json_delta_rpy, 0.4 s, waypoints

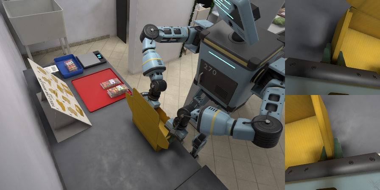R 515 -122 884, 34 0 -94, -3 -100 -1, 9. L 532 108 899, 34 2 -94, 7 -100 1, 11. Base. Camera 972 369 1734, -45 -53 -72, -81 58 9

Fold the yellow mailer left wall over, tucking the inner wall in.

{"right": {"position": {"x": -0.1, "y": -4.8, "z": -14.7}, "rotation": {"roll": -0.7, "pitch": -0.6, "yaw": -0.9}, "grip": 0.03}, "left": {"position": {"x": 2.6, "y": 3.6, "z": -27.3}, "rotation": {"roll": 0.6, "pitch": 0.3, "yaw": 1.5}, "grip": 0.08}}
